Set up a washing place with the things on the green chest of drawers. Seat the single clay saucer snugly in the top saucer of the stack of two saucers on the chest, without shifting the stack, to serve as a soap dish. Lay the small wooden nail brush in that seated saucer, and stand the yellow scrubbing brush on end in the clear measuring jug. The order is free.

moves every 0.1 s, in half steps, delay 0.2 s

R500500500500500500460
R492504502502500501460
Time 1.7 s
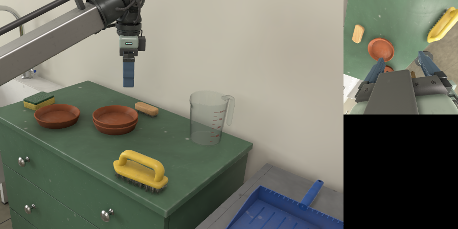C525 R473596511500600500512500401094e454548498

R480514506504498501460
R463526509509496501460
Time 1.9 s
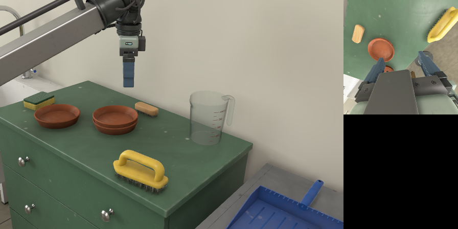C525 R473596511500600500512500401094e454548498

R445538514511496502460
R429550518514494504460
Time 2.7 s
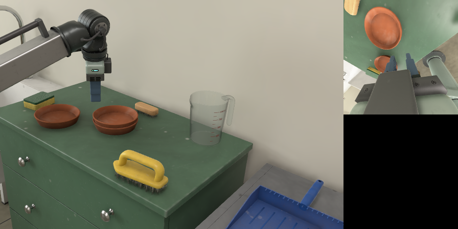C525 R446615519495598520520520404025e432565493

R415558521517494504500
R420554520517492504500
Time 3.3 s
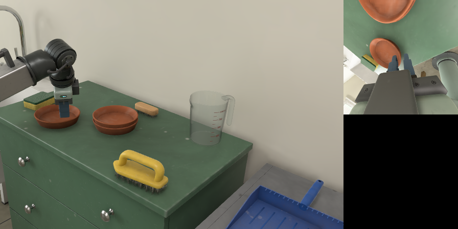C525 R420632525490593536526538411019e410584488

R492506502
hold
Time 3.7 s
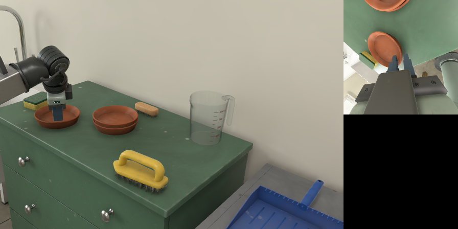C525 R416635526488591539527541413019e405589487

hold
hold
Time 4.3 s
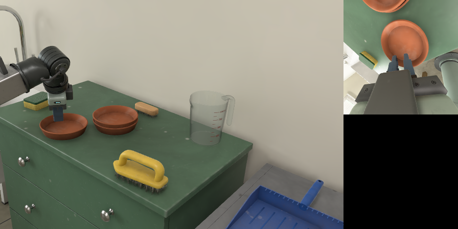C525 R417635525488591539527541413019e406589486

R526500453
R519500467497502501500
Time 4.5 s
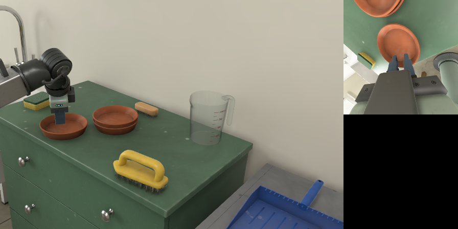C525 R420634519488591539527541413019e408589482

R509500482
R503500495500500500500
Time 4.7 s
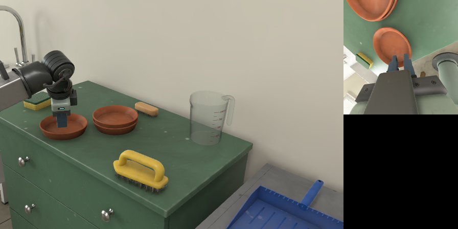C525 R423634515488591539526541413019e410589477

hold
hold
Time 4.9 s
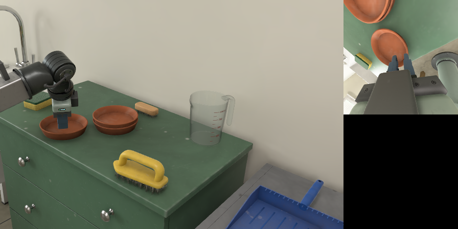C525 R423634513488592539526540412019e411589476

hold
R503510495
R508522488
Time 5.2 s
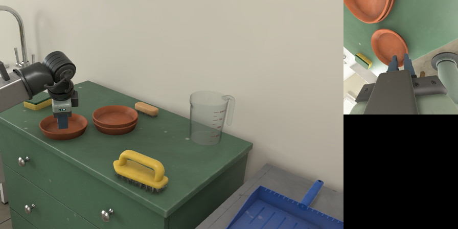C525 R423634513488591539526541412019e412589476

R510530488
R507532493
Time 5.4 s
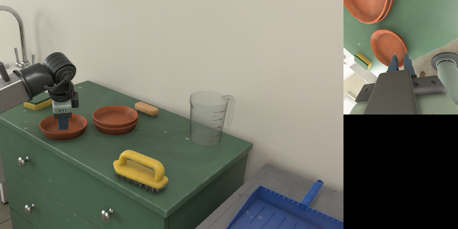C525 R424635513488591539526541412019e412589475

R503532499
R498530506
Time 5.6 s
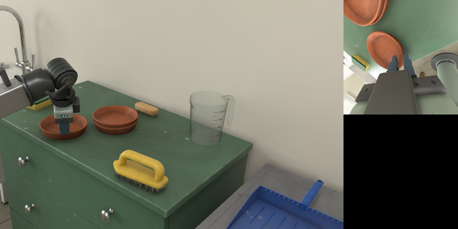C525 R425639511488591539526541412019e413592474

R499526509
R497522508
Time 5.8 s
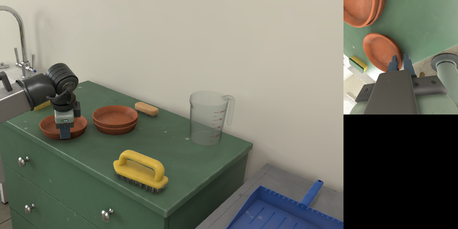C525 R425642512488591539526541412019e413595474

R497512505
R498504503
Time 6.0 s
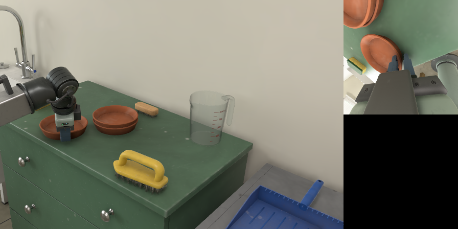C525 R425645512488591539526541412019e413598475

hold
hold
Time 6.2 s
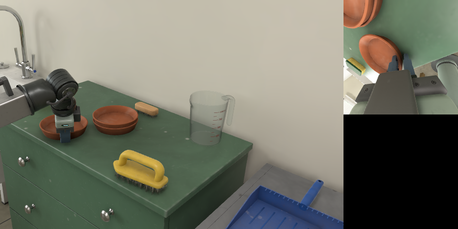C525 R425646513488591539526541412019e412599475

hold
R500500500500500500481
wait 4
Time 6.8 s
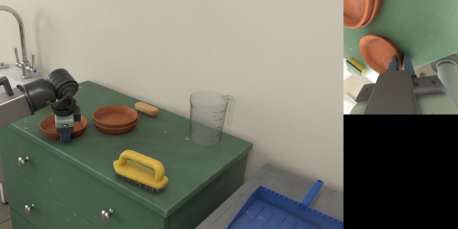C525 R425646513488591539526541412019e412599475

hold
hold
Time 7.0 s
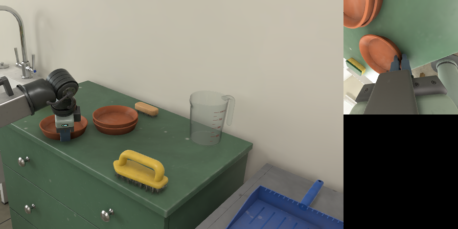C525 R425646513488591539526541412009e412599475

hold
R500498500498500499500
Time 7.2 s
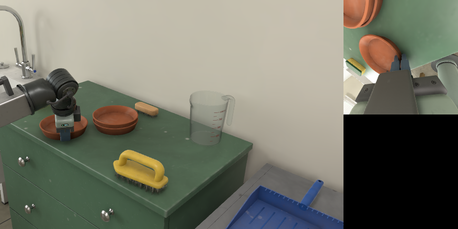C525 R425646513488592539526540412008e412599476

R500492500494500498500
R499486502491500496500
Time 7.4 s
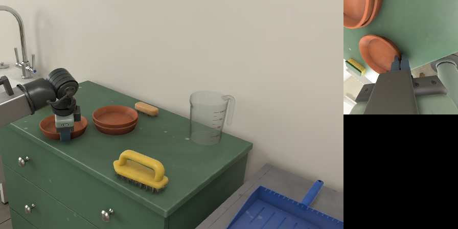C525 R425646513489592538526540412007e412599476

R499482502488500497500
R501480503486500496500
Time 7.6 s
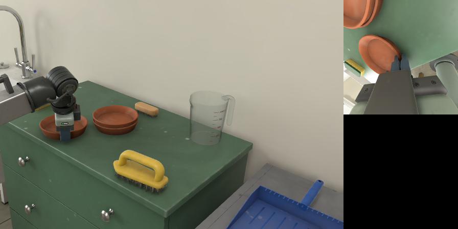C525 R425645513490593535526536411007e412598477

R499478504486500496500
R499478504486500496500
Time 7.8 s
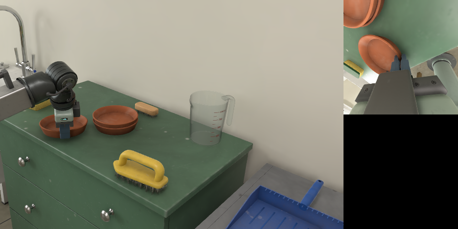C525 R425644513491595530527531409007e411596480

R498478506486500496500
R499474504488500497500
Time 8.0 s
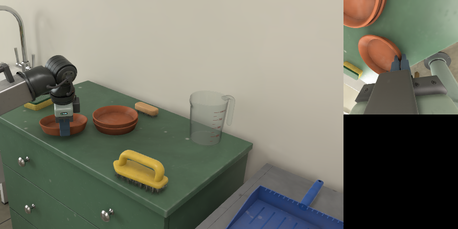C525 R425642514492596525527526407007e411593483

R498464503491500496500
R499448502496500499500
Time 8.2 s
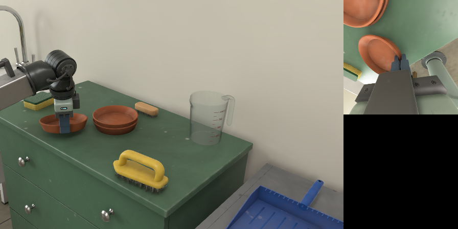C525 R424640514495598518528519406007e410591486

R499426502500500500500
R500430500
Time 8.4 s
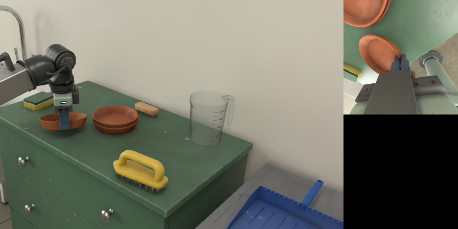C525 R424636514496599514528514405007e409587489

R499442502
R502470501
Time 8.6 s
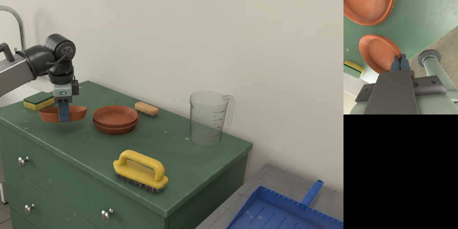C525 R424629515496599513528514405007e409581491

R500484500
hold
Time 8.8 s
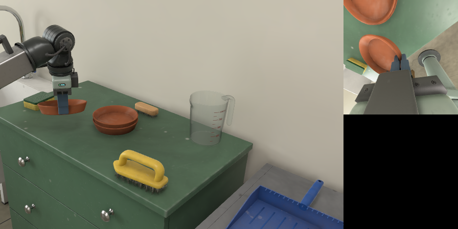C525 R424625515496599513528514405007e409576491

hold
hold
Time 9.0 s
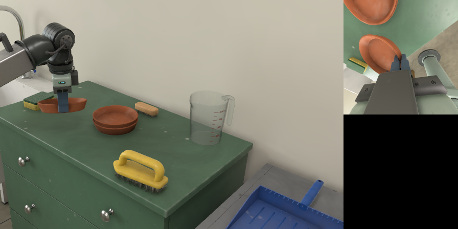C525 R424623515496599513528514405007e409575491

R500494500506500502500
hold
hold
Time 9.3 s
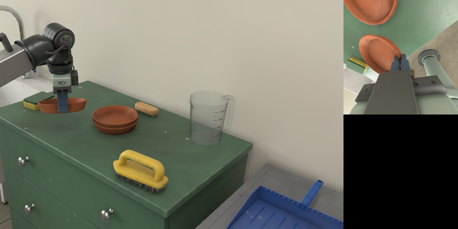C525 R424624514496599513528514405007e409575491

hold
R513494506503504502500
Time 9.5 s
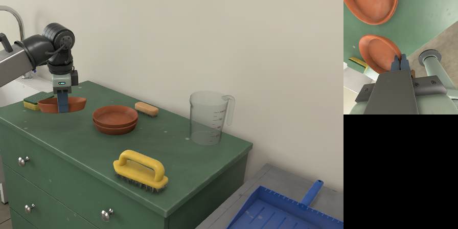C525 R424623514496599515528515405007e410575490

R533494512503510502500
R558492521503518499500
R573492526503526499500
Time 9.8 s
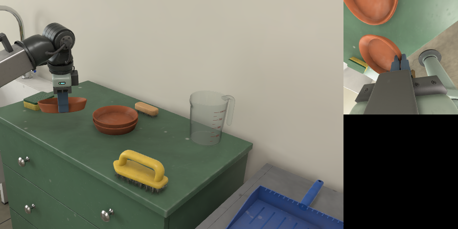C525 R425623515495599515527515405007e410575490

R589490532503530499500
R598490533503532502500
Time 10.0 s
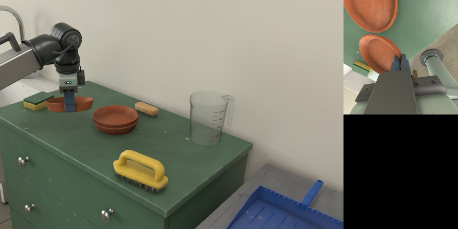C525 R431623517496599515521515403007e415574492

R592490531503530502500
R582494527503528499500
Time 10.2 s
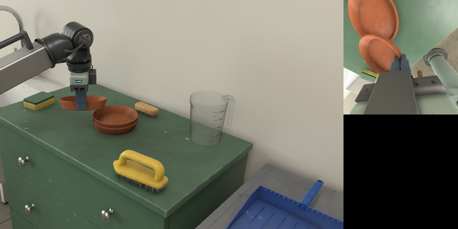C525 R437623519498599515513515402007e423574496

R556508520503520499500
R531522511503510499500
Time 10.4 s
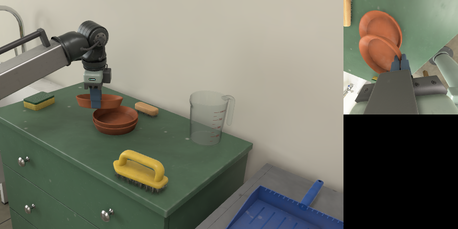C525 R450622523499599515499515401007e432573499

R512526503507504500500
R503524499511500498500
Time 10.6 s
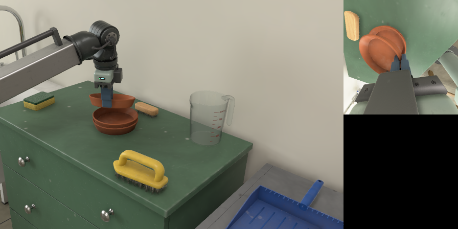C525 R456622525501599514492514401007e438574502

R499518497516500498500
R498514496516500498500
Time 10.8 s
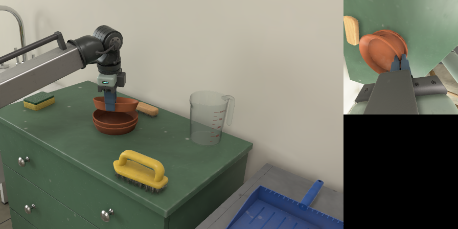C525 R458626526501599514489514402007e439577502

R501510496516500498500
R498508499516500498500
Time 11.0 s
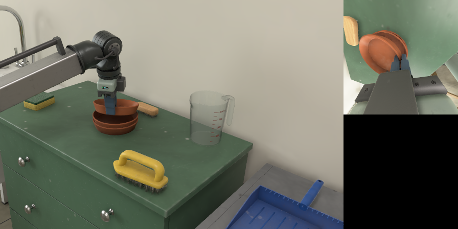C525 R458629526502598519489519402007e439579499

R498506499516500498500
R498506499513500499500
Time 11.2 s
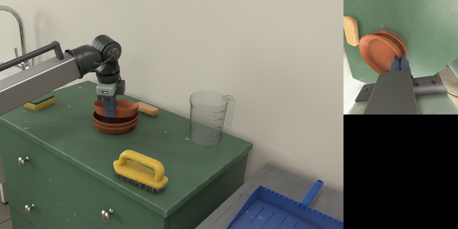C525 R459631525502597524489524403007e438582496

R501506498513500499500
R500506500513500499500
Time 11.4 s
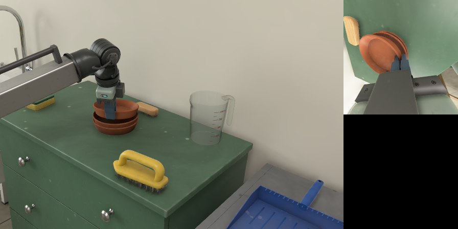C525 R458632525503596527489527404007e438583494

R500506500513500499500
R498506499511500498500
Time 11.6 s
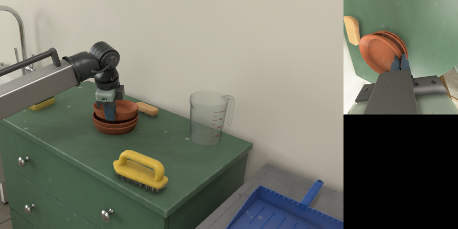C525 R458633525503595531489531406007e438585492

R501504498511500498500
R498504499511500498500
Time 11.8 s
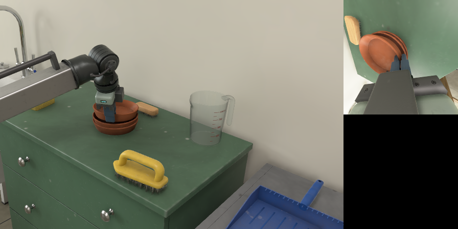C525 R458634525503594534489534406007e437587490

R500500500510500499500
R499500502503500499511
